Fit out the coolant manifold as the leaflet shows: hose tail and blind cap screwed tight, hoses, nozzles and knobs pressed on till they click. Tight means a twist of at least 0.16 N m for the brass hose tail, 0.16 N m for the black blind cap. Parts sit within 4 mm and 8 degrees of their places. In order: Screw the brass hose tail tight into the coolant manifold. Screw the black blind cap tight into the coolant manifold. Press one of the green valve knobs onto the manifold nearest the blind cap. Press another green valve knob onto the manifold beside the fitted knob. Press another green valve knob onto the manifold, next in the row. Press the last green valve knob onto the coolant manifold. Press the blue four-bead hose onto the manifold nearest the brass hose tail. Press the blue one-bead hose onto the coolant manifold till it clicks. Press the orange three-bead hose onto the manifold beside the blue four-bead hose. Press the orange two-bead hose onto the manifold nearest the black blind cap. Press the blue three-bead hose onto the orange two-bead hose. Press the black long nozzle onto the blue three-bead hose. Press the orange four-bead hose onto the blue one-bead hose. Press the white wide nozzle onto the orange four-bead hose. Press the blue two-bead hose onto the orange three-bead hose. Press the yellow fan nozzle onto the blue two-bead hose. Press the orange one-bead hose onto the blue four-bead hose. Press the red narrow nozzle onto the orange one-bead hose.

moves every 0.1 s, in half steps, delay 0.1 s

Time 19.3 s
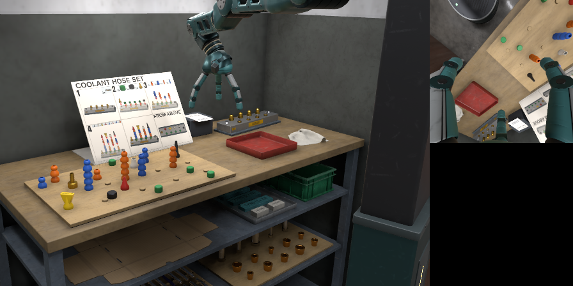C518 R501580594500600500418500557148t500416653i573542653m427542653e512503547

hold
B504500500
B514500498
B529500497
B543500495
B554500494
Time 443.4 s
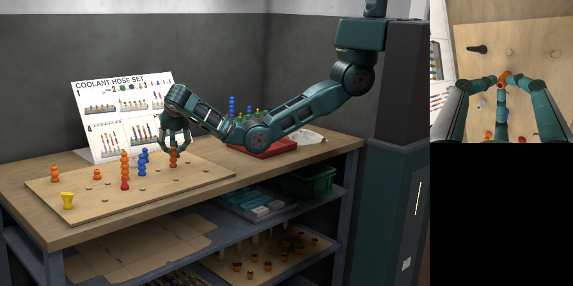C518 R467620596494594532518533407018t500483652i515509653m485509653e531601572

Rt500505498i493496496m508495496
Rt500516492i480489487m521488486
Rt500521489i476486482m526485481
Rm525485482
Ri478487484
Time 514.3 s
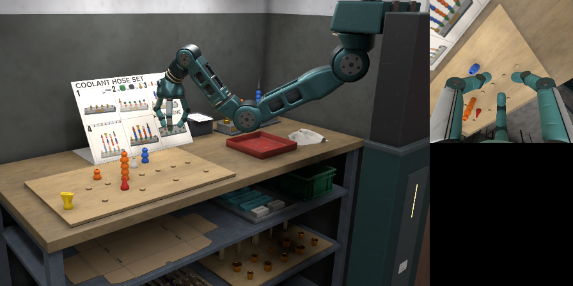C518 R464604610500600500586500448043t500470653i526515652m474515652e527591592

hold
hold
R486500480503500504500t500502500i499500500m501499500
R469500457505500507500t500505500i496498500m504498500
R455500433506500510500t500504500
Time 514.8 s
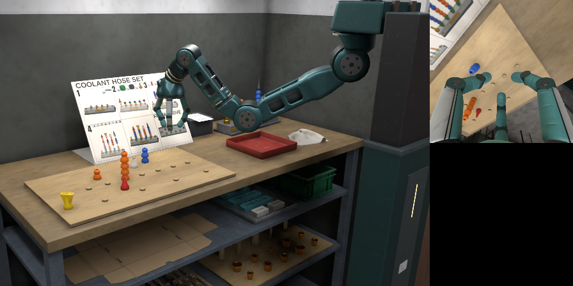C518 R463604609499600501586501448042t500470653i526515652m474515652e527591591

R448500420507502513500t500504499i496498499m505497499
R444500416508502514500t500510496i488493495m513493495
R443500418510500515500t500501500i500500501m501500500
R441500417510500515500t500498501
R444500416509500517500i505503503
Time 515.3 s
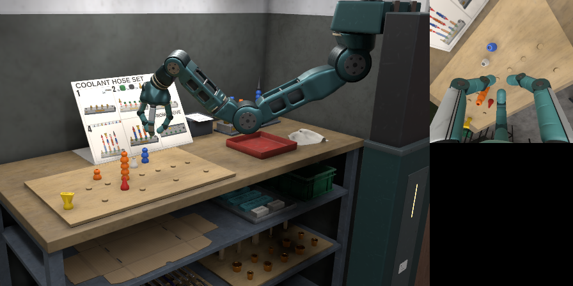C518 R449604589489599507584514448022t500480650i517510650m484509650e524588578

R446502417509500517500m497502501
R449508423508500514500
R459514442504500509500
R473518462
R486514483
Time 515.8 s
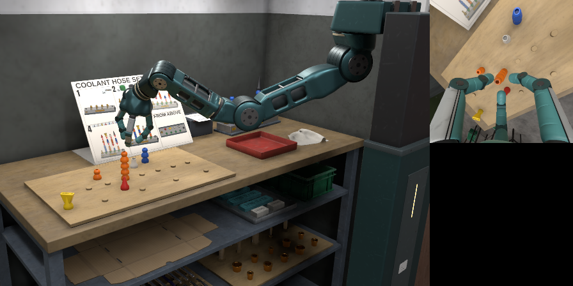C518 R436605570478596514582527449033t500475652i521512653m479512652e522581565

hold
hold
R502500501
hold
hold
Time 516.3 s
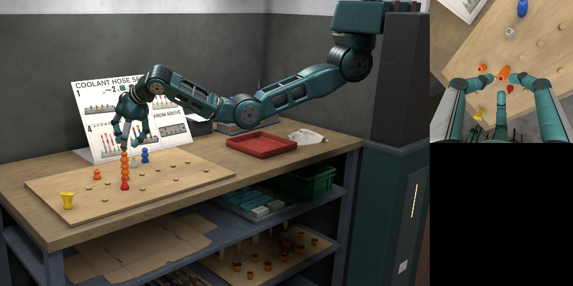C518 R434607567477596514582527449033t500475652i521512653m479512652e522580563

hold
R495518502502500501500
R489534503
R490540501
R495530502
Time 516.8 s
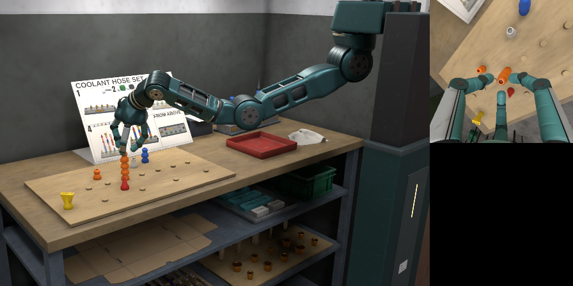C518 R433612568477596515582528450033t500475652i521512653m479512652e522581564

R500518500
R502506501
hold
hold
Rt500505500i495497500m504498500
hold
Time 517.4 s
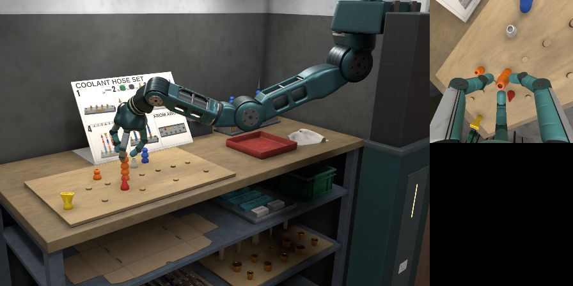C518 R432615568476596515582528450033t500475652i521512653m479512652e523582564

Rt500505500
Rt500505500i495497500m504498500
Rt500505500i495497500m504498500
Rt500505500i495497500m504498500
Rt500505500i495497499m504498500
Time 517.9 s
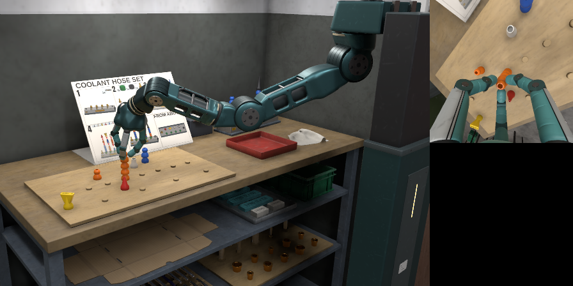C518 R432615568476596515582528450019t500483652i515509653m484509652e523582564

Rt500505498i492496496m507496497
Rt500515491i479488486m520489487
Rt500525484i469482475m530482476
Rt500527482i467481472m532481473
Rt500526483m532482474
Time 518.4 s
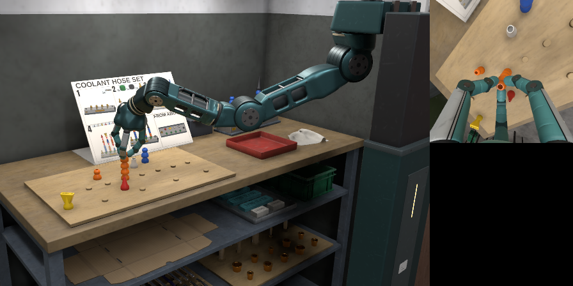C518 R432615568477596515582528450013t500486652i512507652m486508652e523582564

Rm532482475
Rt500525484
hold
R500494500
R500482500
R500474500
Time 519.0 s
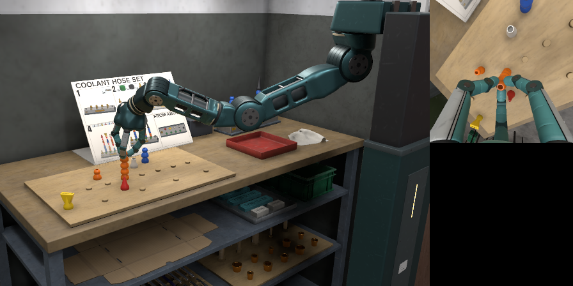C518 R432614568477596515582528450013t500486651i512507652m486508652e523582564

R500472500
R500480500
R500488500
hold
hold
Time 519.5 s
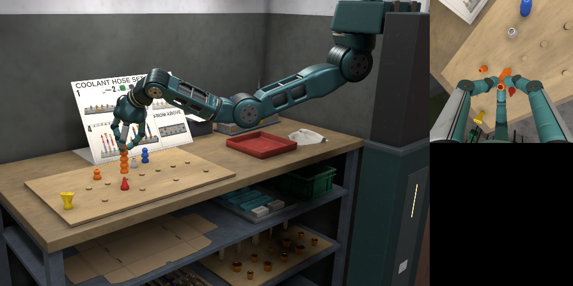C518 R432609568476596515582528450013t500486651i512507652m486508652e522580564

hold
R513480519500504500500
R524456539500508500500
R535434556500512500500
R540424564500514500500
R543418570500514500500
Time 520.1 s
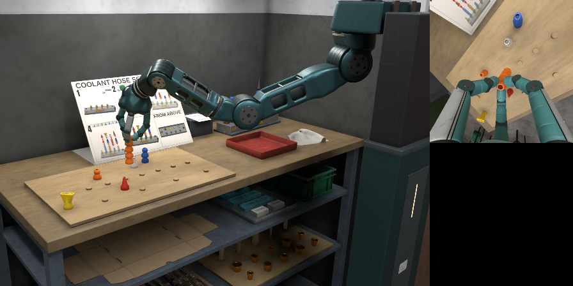C518 R436601574477596516579528446012t500486651i512507652m486508652e522581566

R545418571498514499500
R546422574499514497500
R547430579501512498500
R552446587501514498500
R556462591498516499500
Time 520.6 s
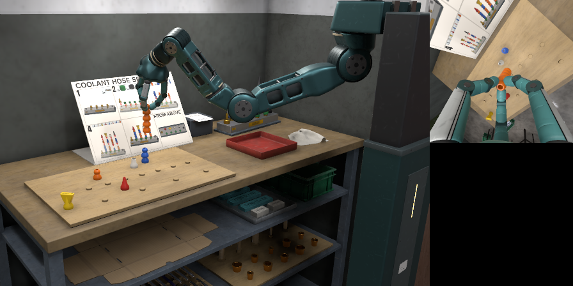C518 R448582593479596518572528436012t500486651i512507652m486508652e519578575

R559480595498516499500
R560492598501516498500
R561498599501516498500
R561500599499516497500i468482474m532481474
R561500599499516497500
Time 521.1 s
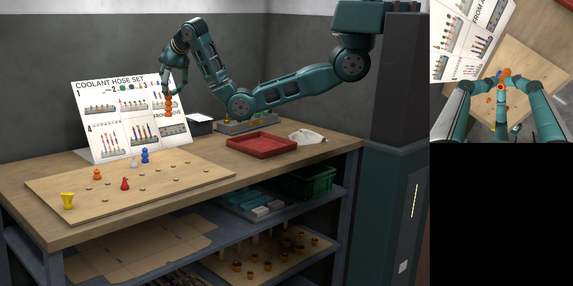C518 R463576618482596520562527427012t500486651i512507652m486508652e521581589

R561500599501516498500
R560500598500514500500
R561500599500514500500
R561500599498516499500
R561500599501518498500
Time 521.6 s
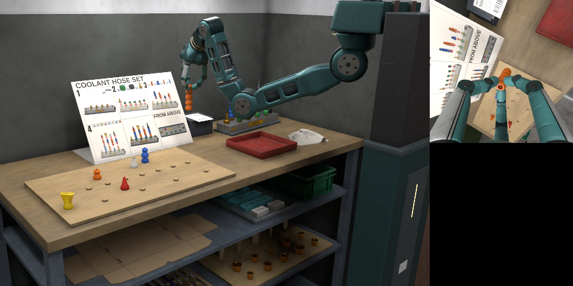C518 R479576643485596522552527419012t500486651i512507652m486508651e526584606

R560498598501518498500
R560498598500518500500
R561498599500518500500
R561500599500518500500
R561500599500516500500
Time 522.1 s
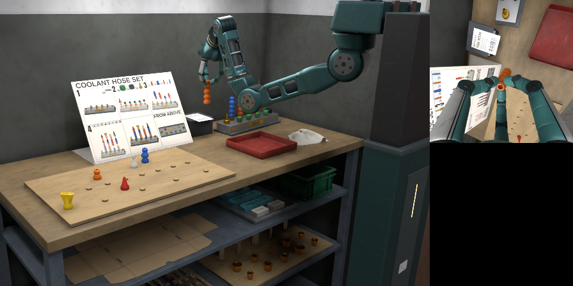C518 R495576669489597523539526412012t500486651i512507652m486508651e534583623

R560500598500516500500
R561500596500514500500
R561500596501512498500
R562498597501512498500
R561498599500512500500
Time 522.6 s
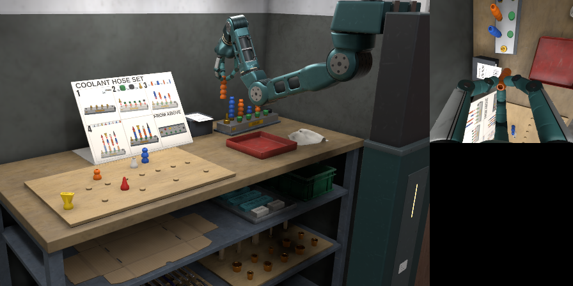C518 R511577695493597524527525407012t500486651i512507652m486508651e545580638

R561500599502512501500
R560500598502512501500
R561500596500512500500
R561498596500514500500
R561500596502518501500
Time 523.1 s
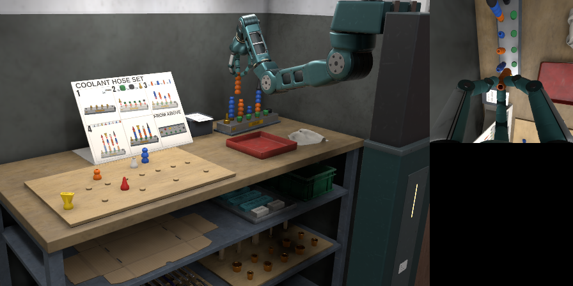C518 R527577720496597524517524404012t500486651i512507652m486508651e556572650

R555510593502520501500
R549536580503514499500
R538562563
R521570537
R506558515
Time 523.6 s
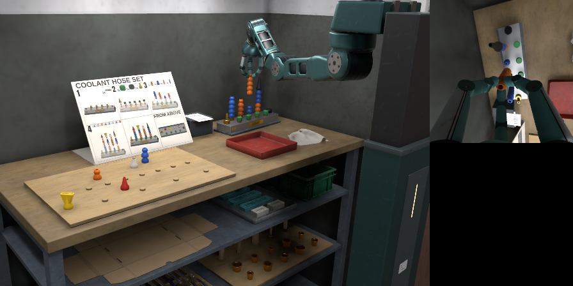C518 R541583742499597524505524403012t500486651i512507652m486508651e565562658

R499534502
hold
hold
hold
hold
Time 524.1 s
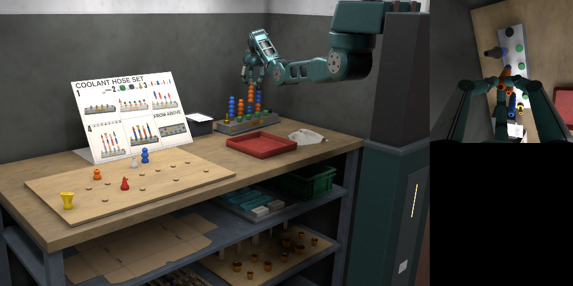C518 R542591744499597525505525403012t500486651i512507652m486508651e567567657

R498520503498500503500
R494536506
R498538503498500503500
R497526501i468483474
R500522500
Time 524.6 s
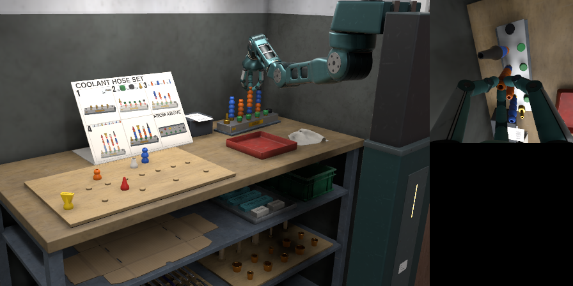C518 R541597745497597523505524403012t500486651i512507652m486508651e567568657

R497520501i468483474
Ri468483474
R500512500i468483474
Ri468483474
Ri468483474
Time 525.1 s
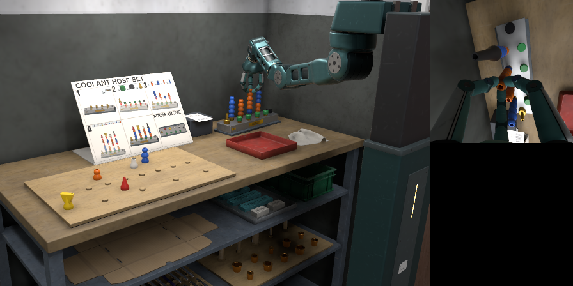C518 R541599745497597524505524403012t500486651i512507652m486508651e567570656

Rt500519489i475487482m526485482
Rt500507497i491495495m510494495
Rt500499500i501500500m499500500
Rt500499500
Rt500498500i501501500m499501500
R499508502t500498500i502501500m499501500
Rt500495500i507504500m495503500
Rt500490500i512507500m490506500
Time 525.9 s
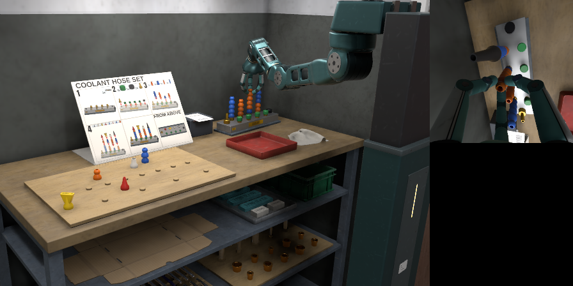C518 R541600745497597524505524403018t500483652i514508652m484509652e567570656

Ri512507500m489506500
Ri506504500m495503500
Ri502501501m500500501
hold
hold
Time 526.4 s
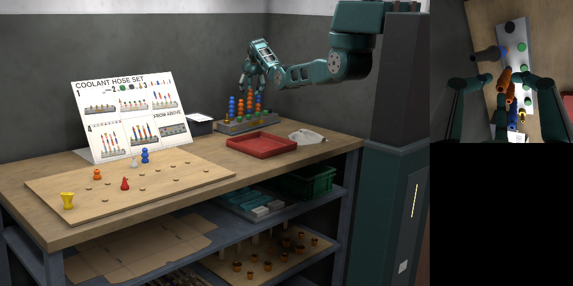C518 R541601745497597524505524403040t500473652i525515652m474515652e567570656

Ri499499500
hold
R500496500
R497472496
R492448486500498500500
R471452458500492500500
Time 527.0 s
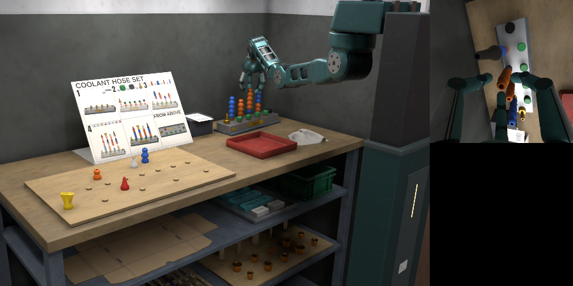C518 R541597744497597524505524403038t500473652i524514653m476514653e567569657

R451476429498486499500
R435494411497484498500
R433500407497484496500
R432502404497484496500
R435502404497484498500
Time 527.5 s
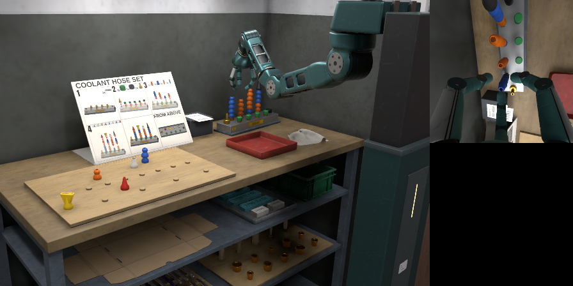C518 R527592725495597523517523404038t500473652i524514653m476514653e560578650

R434502405498484499500
R434502405497482498500
R434502405497482498500
R434500405497484498500
R433500407498484499500
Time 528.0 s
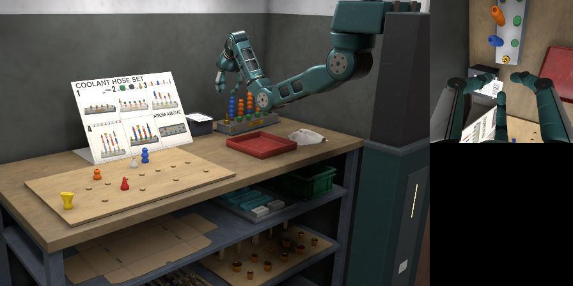C518 R510592701493598521531522408038t500473652i524514653m476514653e551586639

R433500407498484499500
R434500405497484498500
R436500406497484498500
R435502408497482498500
R433502407498482499500
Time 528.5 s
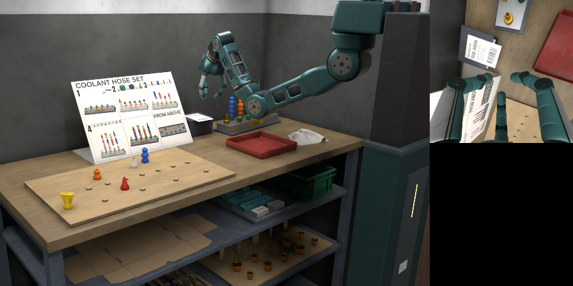C518 R493592676491598518545520413038t500473652i524514653m476514653e540589626

R433500407498484499500
R434500405498484499500
R436500406498484499500
R435500408498484499500
R435500408497482501500
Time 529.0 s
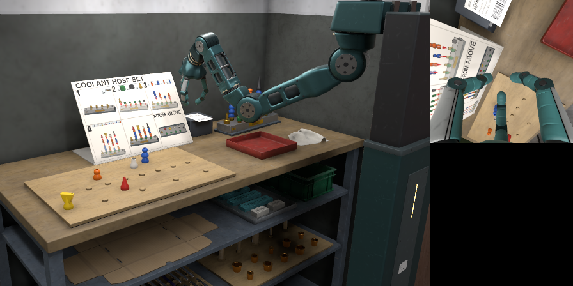C518 R476592652490598516557518420038t500473652i524514653m476514653e532589612

R435500408497482501500
R435504408498480499500
R435512408497478498500
R435522408498480499500
R438530410498484499500
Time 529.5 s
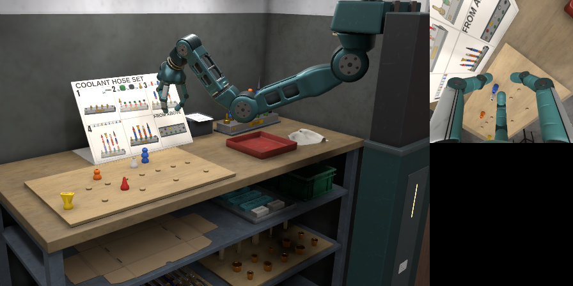C518 R458594628489599512571516431038t500473652i524514653m476514653e525585599

R441542414499490502500
R443552418499496502500
R445562423
R447568427
R453576432
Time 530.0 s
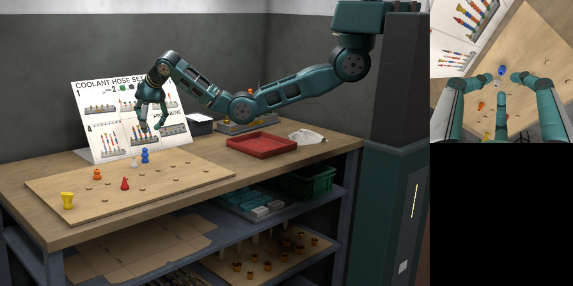C518 R443607606489599511575515435038t500473652i524514653m476514653e522583586

R458578440
R468566455
R478548469
R488526484
hold
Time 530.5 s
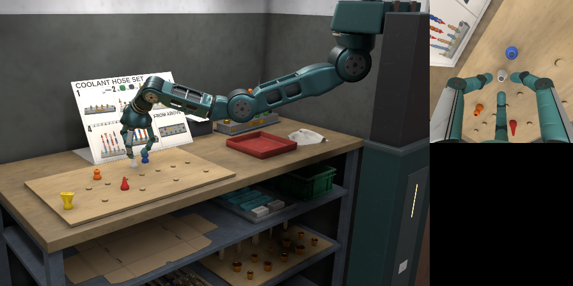C518 R435623593489599511575515435038t500473652i524514653m476514653e520579578

hold
hold
hold
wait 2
R500522504
R500542509
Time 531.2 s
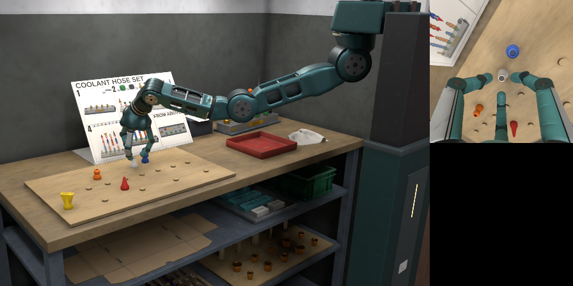C518 R434624593488599510575516435038t500473652i524514653m476514653e520579578

R501548507
R498534503
R500520500
R500506500
hold
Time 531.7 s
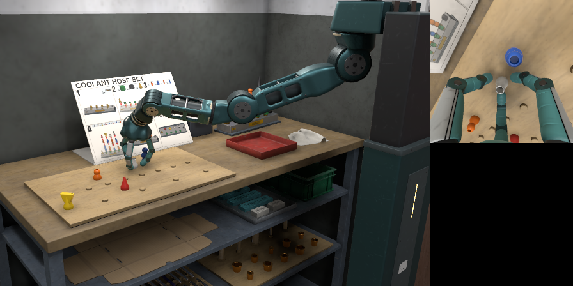C518 R434633594488599510575516435038t500473652i524514653m476514653e520581579

hold
Rt500502501i498499500m503499500
Rt500504501i496498500m505497500
Ri496498500
Rt500506500i496498500m505497500
Rt500506500i496498500m505497500
